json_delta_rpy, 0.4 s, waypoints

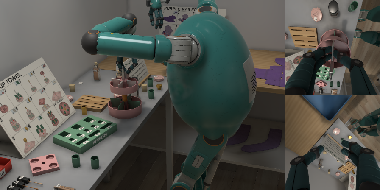R 338 -331 307, -1 0 -100, -72 69 1, 46, tips 0 -32 145, 12 31 147, -12 31 147. L 343 58 192, 7 9 -99, -100 0 -7, 0, tips 0 8 145, 12 -7 146, -12 -7 146. Base. Camera -414 1702 914, 35 -84 -42, -93 -37 -4

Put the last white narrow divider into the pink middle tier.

{"right": {"rotation": {"roll": 0.1, "pitch": -0.1, "yaw": 0.6}, "grip": 0.37, "thumb": {"thumb_x": 0.0, "thumb_y": -0.3, "thumb_z": -0.1}, "index": {"index_x": 0.0, "index_y": 0.1, "index_z": -0.1}, "middle": {"middle_x": 0.0, "middle_y": 0.4, "middle_z": -0.1}}, "left": {"position": {"x": 0.1, "y": -0.1, "z": -10.0}, "rotation": {"roll": -0.2, "pitch": 0.6, "yaw": 0.0}, "thumb": {"thumb_x": 0.0, "thumb_y": -24.3, "thumb_z": -14.5}, "index": {"index_x": 0.0, "index_y": 18.9, "index_z": -10.5}, "middle": {"middle_x": 0.0, "middle_y": 18.7, "middle_z": -10.3}}, "base": {"forward": -0.3, "left": 0.2, "turn_left": 0.0}}
